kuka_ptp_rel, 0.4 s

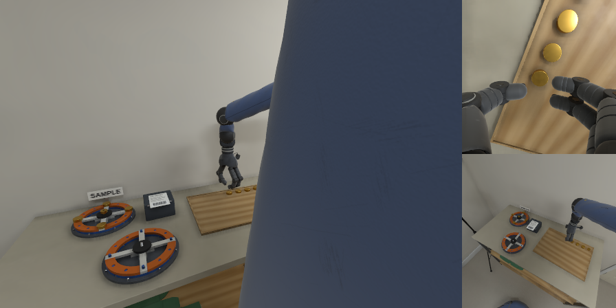R joints 97 30 -122 74 -65 13 -54, 912 -286 52, -2 0 -100, -99 -17 2, 34, tips 0 -29 159, 15 28 160, -15 27 160. Torso joints 817. Base. Camera 64 229 491, 82 -51 -26, -53 -85 -1

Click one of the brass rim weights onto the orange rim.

PTP_REL {A1 -0.98, A2 0.05, A3 0.01, A4 -0.58, A5 0.79, A6 -0.46, A7 -0.02}
GRIP(34.7)
